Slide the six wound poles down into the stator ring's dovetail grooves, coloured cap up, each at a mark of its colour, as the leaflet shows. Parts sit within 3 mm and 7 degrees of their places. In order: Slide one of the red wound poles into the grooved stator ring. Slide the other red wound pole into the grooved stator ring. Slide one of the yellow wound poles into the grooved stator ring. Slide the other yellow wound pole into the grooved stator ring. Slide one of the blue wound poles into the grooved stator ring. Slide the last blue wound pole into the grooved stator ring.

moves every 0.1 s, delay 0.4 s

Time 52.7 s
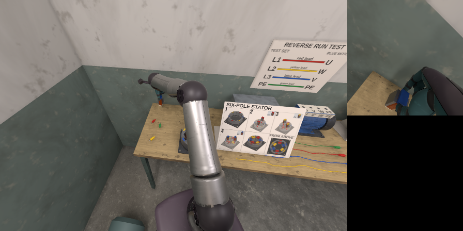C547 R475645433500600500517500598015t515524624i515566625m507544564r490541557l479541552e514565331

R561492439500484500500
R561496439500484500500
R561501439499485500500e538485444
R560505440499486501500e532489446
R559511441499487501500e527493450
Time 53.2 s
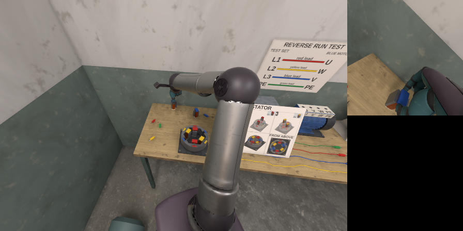C547 R499636409500600500496500600016t515524624i515566625m507545562r490542556l478542551e535545309

R556516444500488501500e527498456
R549521451500489500500e531504466
R540523460500491500500e534509475
R527523473500493500500e531511487
R516519484e523510497
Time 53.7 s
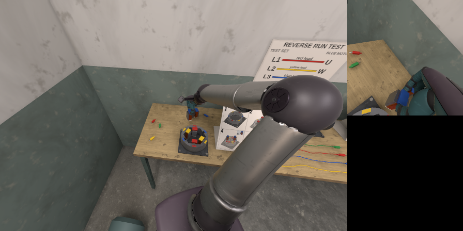C547 R523637385500600500475500597016t515524624i515566625m507545562r490542556l478542551e549538285

R507512493e512507502
Re505503502
R501501499
hold
hold
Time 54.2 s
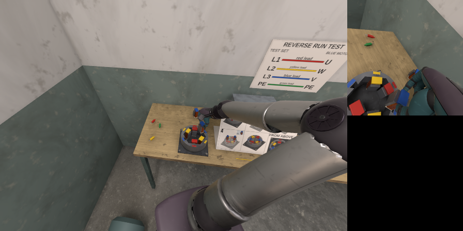C547 R538646370500600501464500593016t515524624i515566625m507545562r490542556l478542551e561541276

hold
R500499499
R499501500499499500500
R499504500
R499505501
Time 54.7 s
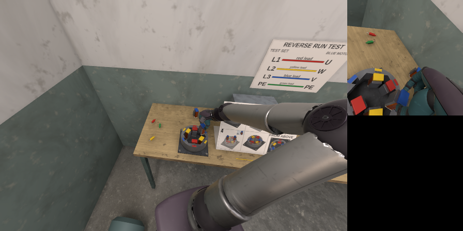C547 R539648369500600500463500593016t515524624i515566625m507545562r490542556l478542551e563541276

R500506500
R501506500
R501506499500499500500
R500506499
R500506499
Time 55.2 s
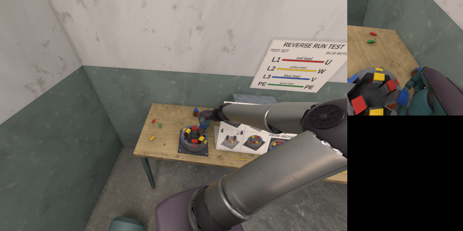C547 R539649369500600499463501593016t515524624i515566625m507545562r490542556l478542551e563542277

R500506499
R500505499
R500505499
R500505499
R500506499
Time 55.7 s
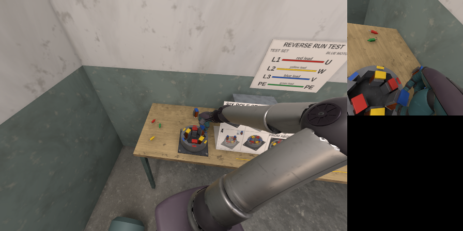C547 R539653369500600499462501592016t515524624i515566625m507545562r490542556l478542551e565543280

R500506499
R500506500
R500506499
R500506499
R500505499
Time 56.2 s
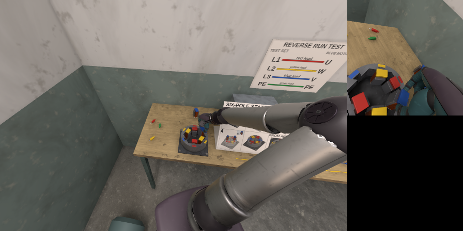C547 R539656369500600499462501592016t515524624i515566625m507545562r490542556l478542551e566544282

R500505499
R500506499
R500506499
R500506499
R500505499
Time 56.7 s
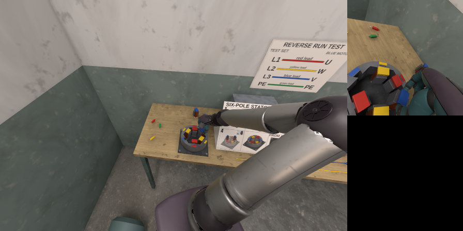C547 R539659369500600499462501592016t515524624i515566625m507545562r490542556l478542551e567546284

R500505499
R500506499
R499506499t502517495i503485496r500501500
R499505499
hold
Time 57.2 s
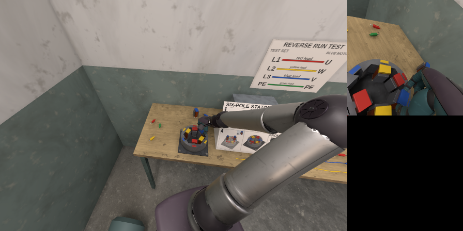C547 R539662369500600499462501592016t515524624i515566625m507545562r490542556l478542551e569547286

R500500499
hold
hold
Rt500509498i501491498
Rt500501500i500499500
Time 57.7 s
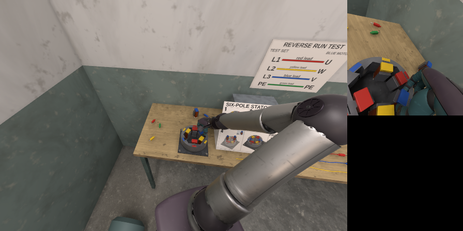C547 R539665369500600499462501592016t516525624i516566625m507545562r490543556l478542551e569548288

Rt500498500i500502500
Rt500496500i500504500
Rt500495500i500507500m500499502r500499502l500499501
Rt499495500m500498507r500498503l500499503
Rt499498500m500498507r500497504l500499503
Ri499502500m500499507r500499506l501499505
R500496499m500500505
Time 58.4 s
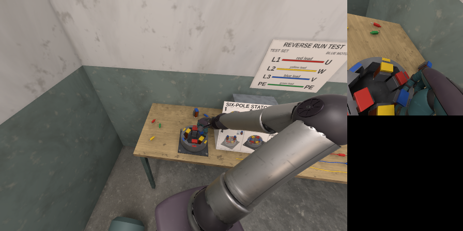C547 R539665369500600499462501592020t516522624i516569626m507545562r490543556l478542551e569548288

R500491499m500501504r500500504l500500503
R500482503500501499500t500497500i500503500l500500502
R499475512501502498500r500500502l500500502
R498473526502502496500
R498478543503503495500r500500501
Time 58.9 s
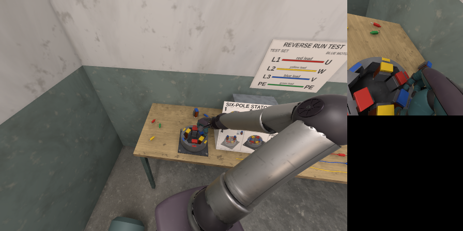C547 R539664369500600499462501592025t515518624i515575626m507543572r490541563l479540557e569548288

R498486557503503493500l501499501
R497494569503504492500
R497500575504504492500
R496505576504504492500
R497508573504504492500
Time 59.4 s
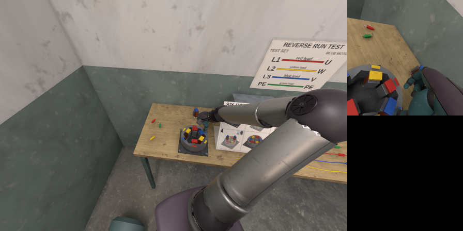C546 R539656377504600501464501593030t515516624i515578626m507544574r490541566l478540559e562544288

R497510566503503493500
R498509553503502494500
R499508536
R500505521501501498500
hold
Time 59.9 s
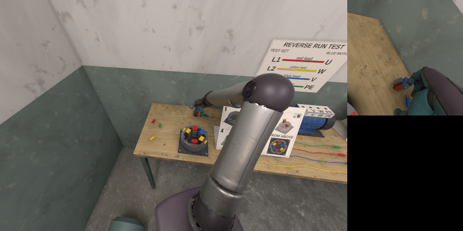C547 R539656406514599504469501595030t515516624i515578626m507544574r490540566l479539560e549549310

hold
hold
hold
R500503499
R500508499
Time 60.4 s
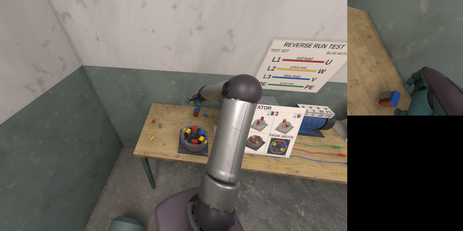C547 R539659422519598505472500596030t515516624i515578626m507544574r490540566l479539560e543556321

R500513499
R500517499t500505500i500494500
R500516499
R500514499i500494500
R500510499t500504500i500494500
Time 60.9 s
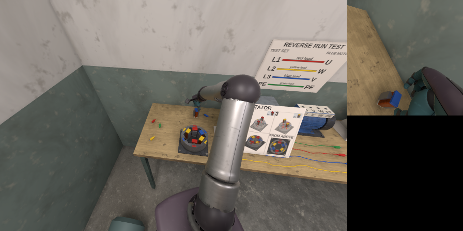C547 R539661422519598505472500596030t515516624i515578626m507544574r490540566l479539560e543557322

R500506499i500494500
Rt500503500i500494500
Rt500504500i500499499
Ri500499499
Rt499500500i500497499
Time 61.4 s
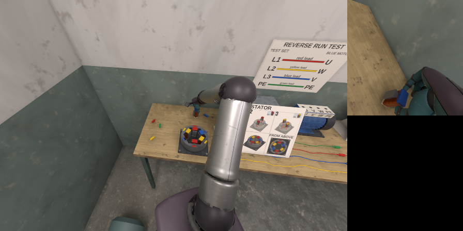C547 R539667422519598505472500596020t515521624i515569626m507544574r490540566l479539560e543559325

Rt500505499i501489498r500500499l500500499
Rt501512497i502483496m500500497r500500497l500500497
Rt501517496i503481495
Rm500500497r500500497l501500497
R500496499m500500497r500500497l501501497
R500490498m500500497r500500497
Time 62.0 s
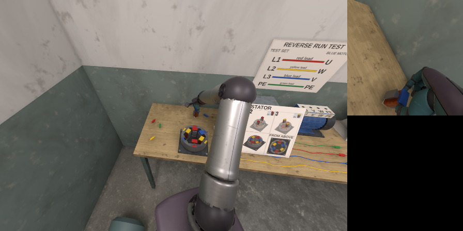C547 R539667422519598505472500596017t515524624i515567625m507544574r490540566l479539560e543560325

R499476495m500500497r500500497l500500498
R498458492501499500500m500500497r500500497l500500498
R495448483
R491446471m500500497r500501498l500501498
R486451458500498500500
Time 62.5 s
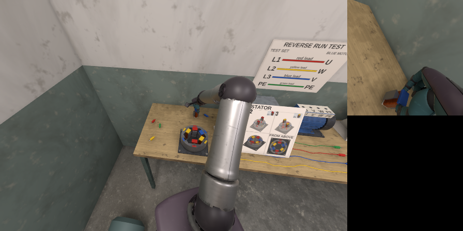C547 R539667421519598505472501596016t515524624i515565625m507544569r490540561l479540555e543559325

R482458447
R480466439500497500500t502517495m500501498r499501499l500501499
R478474433500497500500
R477483430499497500500
R476490428499497500500r500501499l500501500
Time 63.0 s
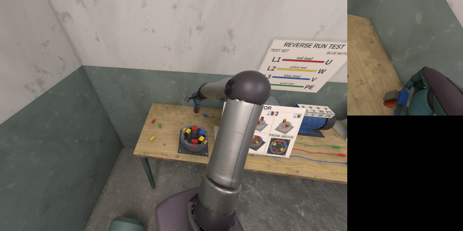C547 R536649414519598506470500596016t515524624i515565625m507544564r491541558l479540552e541548311

R477498430
R478504433499498500500
R480511439499498500500
R483516447499498500500
R487519459
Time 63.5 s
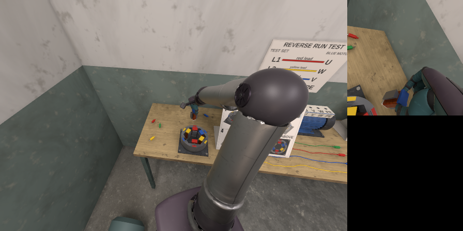C547 R527639387519598507467499594016t516524624i515565625m507545563r490542557l478541551e535536288

R492520473500499501500
R495516486
hold
R499503498
hold
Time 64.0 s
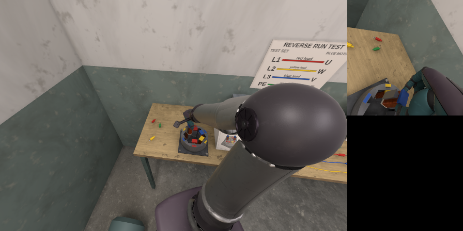C546 R519643364519598507464500593016t516524624i515565625m507545563r490542556l478542551e529532271

hold
hold
hold
hold
R501501500500499499500
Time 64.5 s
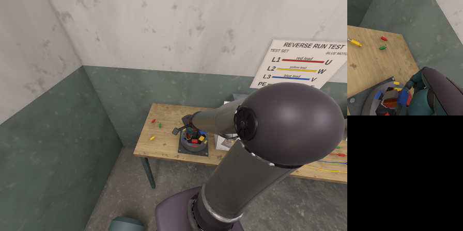C547 R517648360518598508463499593016t516524624i515565625m507545563r490542556l478542551e529532272

R501503501500498498500
R500505501
R500506500
R499506499500499500500
R500506498
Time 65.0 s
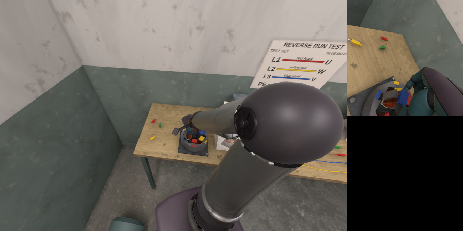C547 R517648361519598508463500593016t516524624i515565625m507545563r490542556l478542551e529532273

R500506499
R500506499
R500506499
R500505499
R500506499
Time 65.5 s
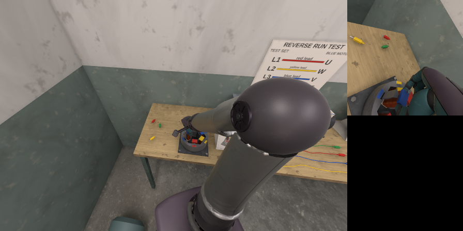C547 R517651361519598508461500592016t516524624i515565625m507545563r490542556l478542551e529533276

R500506499
R500506499
R500506499
R501506499
R501506499
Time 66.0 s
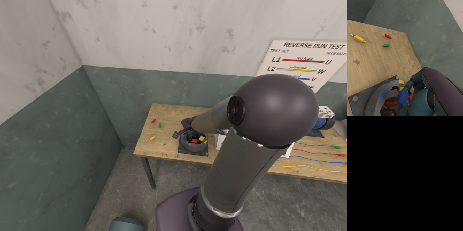C547 R517654361519598508461500592016t516524624i515565625m507545563r490542556l478542551e528533279

R501506499
R500506499
R500506499t499517496r500501499
R500506499
R501505499
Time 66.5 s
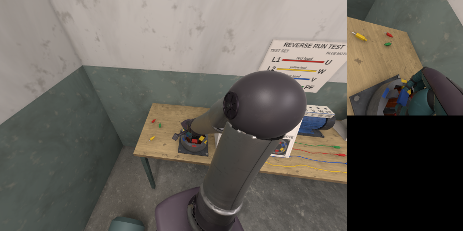C547 R517658361519598508461500592016t516524624i515565625m507545563r490542556l478542551e528534282

R501505499
R501506499
R501506499
R500506499
R500506499
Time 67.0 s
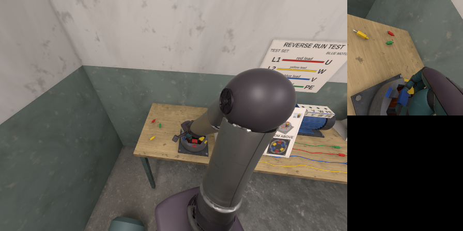C547 R517661361519598508461500592016t516524624i515566625m507545563r490543556l478542551e528535286

R500505499
R501504499
R501501499
hold
hold
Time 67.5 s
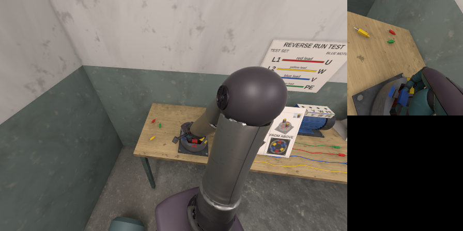C547 R517664361519598508461500592016t515524624i515566626m507545563r490543556l478542551e527536289

Rt500509498i501491498
Rt500499500i500499500
Rt500498500i500502500
Rt500496500i500504500
Rt500494500i501508500m500499503r500499502l500499501
Ri500507500m500498507r500496503l501498505
Rt500499500m500498507r500498506l500499503
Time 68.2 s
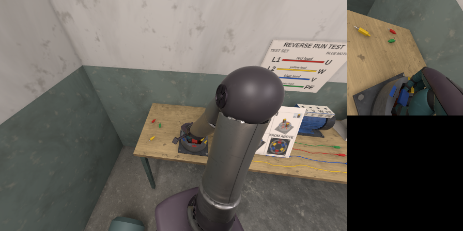C547 R517665361519598508461500592017t515524624i515567626m507545563r490543556l478542551e527536291

Rm499500506r500499504l501499505
R500496499m499501505r500500503l500499504
R500491499r500500502
R501481499t500489500i500511499r500500502l500499502
R501469499t500486500i500514499m500500501r500500502
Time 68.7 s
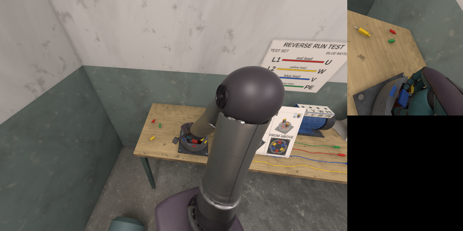C547 R517665361519598508461500592026t515517624i515575626m507543569r490540559l478540555e527536291

R501459500i500511500r500500502l501500501
R501454499r500500502
R501454499r500500502
R501453499
R500453499
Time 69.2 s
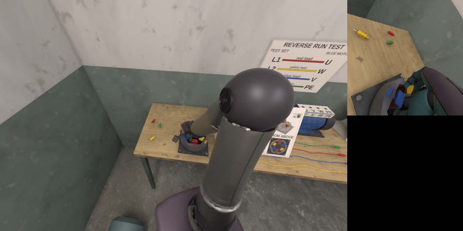C547 R517660361519598508461500592039t515510624i515584625m506544574r490540564l478539559e528534285

R499458499
R499468499e481501474
R499480500
R500490500
hold
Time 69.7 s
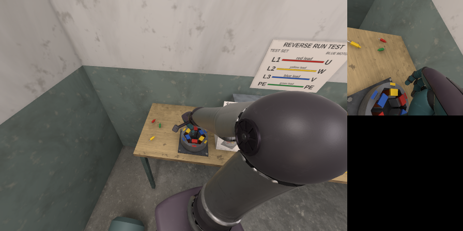C546 R517640361520598508462500592047t515505624i515589626m506544574r490540566l479539559e526532266

hold
hold
hold
hold
hold
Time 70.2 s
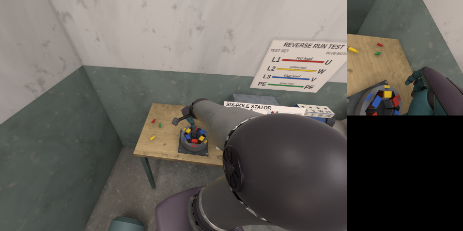C546 R517632361520598508461500592047t515505624i515589626m506544574r490540566l479539559e521532259

R502501500
hold
hold
hold
hold
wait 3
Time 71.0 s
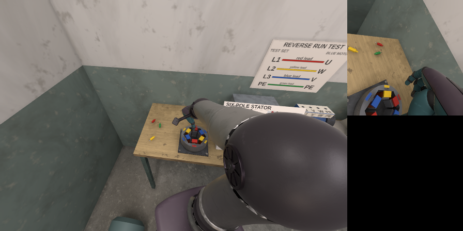C546 R517632361519598508461500592047t515505624i515589626m506544574r490540566l479539559e521532259

hold
hold
hold
hold
hold
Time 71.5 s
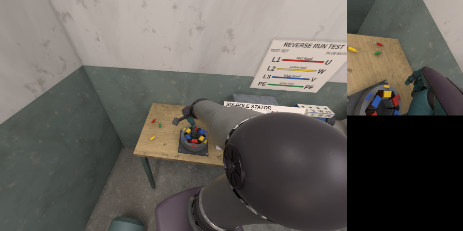C546 R517632361519598508461500592047t515505624i515589626m506544574r490540566l479539559e521532259

done
